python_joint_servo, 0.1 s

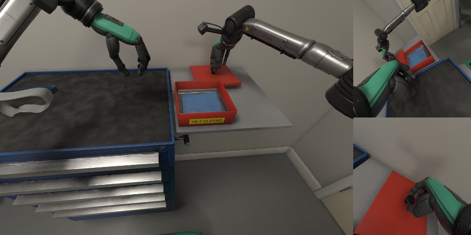R joints 97 34 -83 62 -114 66 -143, 709 -233 1018, 0 0 -100, 99 -11 0, 21, tips 15 30 124, 21 66 126, 3 65 125, -12 60 121, -28 61 109. L joints 84 32 -49 84 99 -91 -35, 520 76 1111, 0 -4 -100, -8 100 -4, 21, tips 15 -29 124, 21 -65 125, 4 -65 125, -13 -65 121, -28 -67 109. Torso joints 252. Base. Head -6 39. Camera 136 -9 1306, 70 -7 -71, -10 -100 1
right.servo_j([1.697, 0.600, -1.447, 1.084, -1.996, 1.157, -2.497])
right.gripper.move(0.021)
right.move_thumb(0.015, 0.030, 0.124)
right.move_index(0.021, 0.066, 0.126)
right.move_middle(0.003, 0.065, 0.125)
right.move_ring(-0.012, 0.060, 0.121)
right.move_little(-0.028, 0.061, 0.109)
left.servo_j([1.468, 0.566, -0.846, 1.468, 1.720, -1.596, -0.604])
left.gripper.move(0.021)
left.move_thumb(0.015, -0.029, 0.124)
left.move_index(0.021, -0.065, 0.125)
left.move_middle(0.004, -0.065, 0.125)
left.move_ring(-0.013, -0.065, 0.121)
left.move_little(-0.028, -0.067, 0.109)
torso.move(0.252)
base.move(0.000, 0.000, 0.000)
head.move(-0.096, 0.679)

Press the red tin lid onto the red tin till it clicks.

right.servo_j([1.758, 0.601, -1.428, 1.097, -1.972, 1.230, -2.509])
right.gripper.move(0.006)
right.move_thumb(0.017, 0.049, 0.118)
right.move_index(0.020, 0.053, 0.122)
right.move_middle(0.004, 0.058, 0.123)
left.servo_j([1.468, 0.567, -0.846, 1.470, 1.720, -1.595, -0.603])
left.gripper.move(0.022)
left.move_thumb(0.015, -0.028, 0.125)
left.move_index(0.021, -0.066, 0.125)
